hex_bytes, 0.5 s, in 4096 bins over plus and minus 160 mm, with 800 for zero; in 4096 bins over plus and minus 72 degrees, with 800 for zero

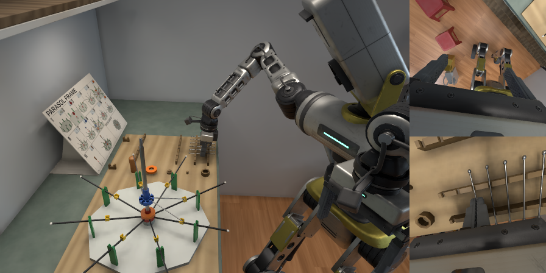R 13 670 976, -14 99 1, 2 0 100, 2. L 258 379 315, 0 100 0, -43 0 90, 110. Base. Camera 701, 2 52 86, 100 -3 0

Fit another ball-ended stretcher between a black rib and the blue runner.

85980557F800800800FFF800800800800800800000800800800
